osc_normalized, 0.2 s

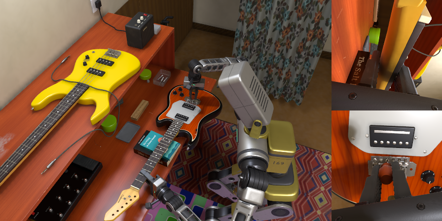R 333 -372 103, 1 5 -100, 100 -5 1, 17. L 518 145 85, 78 -63 -1, -3 -5 100, 22. Base. Camera 263 916 1368, 12 -67 -73, -99 -15 -3

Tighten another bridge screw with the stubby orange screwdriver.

[-0.001, -0.003, 0.000, -0.008, -0.037, 0.708, 0.82, 0.000, 0.000, 0.000, 0.000, 0.000, 0.000, 1.00, 0.000, 0.000, 0.000]
